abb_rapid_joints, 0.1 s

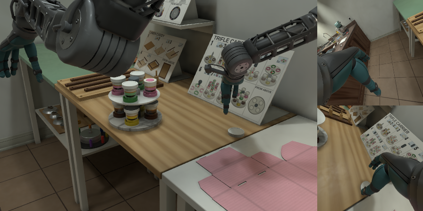R joints -36 27 -26 112 -31 -81 116, 199 -303 111, 0 0 -100, 33 -94 0, 76, tips 15 1 124, 23 92 126, 6 92 125, -10 40 66. L joints 28 15 -32 82 9 -66 31, 632 148 282, 0 0 -100, -100 0 0, 96, tips 15 12 123, 21 -106 124, 4 -106 125, -13 -107 122. Torso joints 768. Base. Camera -106 683 551, 46 -79 -40, -87 -50 -1
T_ROB_R: MoveAbsJ [-35.9,27.4,-25.7,111.6,-30.8,-81.1,115.6], vmax, fine, tool0;
T_ROB_R: g_MoveTo 75.9;
T_ROB_R: Set_thumb [15.3,1.4,124.5];
T_ROB_R: Set_index [23.4,92.1,125.6];
T_ROB_R: Set_middle [6.2,92.4,125.4];
T_ROB_R: Set_ring [-10.0,40.1,65.8];
T_ROB_L: MoveAbsJ [27.9,15.2,-32.1,81.6,8.6,-66.0,30.9], vmax, fine, tool0;
T_ROB_L: g_MoveTo 96.0;
T_ROB_L: Set_thumb [15.0,12.0,123.1];
T_ROB_L: Set_index [21.1,-105.6,124.2];
T_ROB_L: Set_middle [4.0,-106.2,125.3];
T_ROB_L: Set_ring [-12.6,-106.9,121.5];
Set_torso [768.1];
Set_base [0.0,0.0,0.0];

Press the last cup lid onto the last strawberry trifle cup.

T_ROB_R: MoveAbsJ [-35.8,23.0,-23.9,104.1,-31.5,-79.6,122.3], vmax, fine, tool0;
T_ROB_R: g_MoveTo 76.1;
T_ROB_R: Set_thumb [15.3,1.5,124.5];
T_ROB_R: Set_index [23.8,92.4,125.6];
T_ROB_R: Set_middle [6.2,93.2,125.3];
T_ROB_R: Set_ring [-10.2,40.3,65.7];
